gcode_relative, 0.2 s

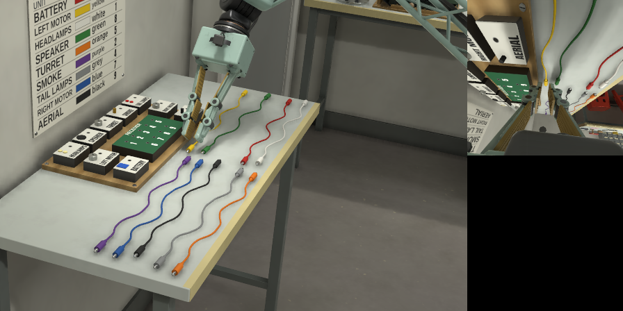R 890 -353 826, 6 65 -76, -100 9 0, 19. Camera 310 1178 1577, 27 -86 -44, -94 -34 8

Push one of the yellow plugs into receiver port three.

G91 G1 X0.5 Y1.3 Z-11.2 A2.3 B-0.3 C0.3 S19.4
